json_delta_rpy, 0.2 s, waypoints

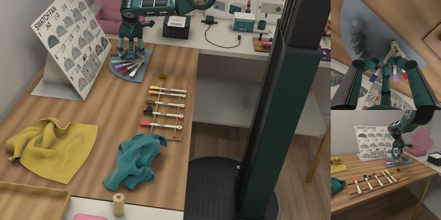R 454 -139 46, 0 0 -100, -16 99 0, 11, tips 0 -16 152, 11 6 151, -11 6 151. Base. Camera 196 1151 766, 6 -80 -60, -99 -13 7

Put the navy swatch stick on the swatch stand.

{"arm": {"position": {"x": -0.1, "y": 0.0, "z": -0.1}, "grip": 0.05, "thumb": {"thumb_x": 0.0, "thumb_y": 1.0, "thumb_z": 0.0}, "index": {"index_x": -1.0, "index_y": 0.0, "index_z": 0.0}, "middle": {"middle_x": 1.0, "middle_y": 0.0, "middle_z": 0.0}}}
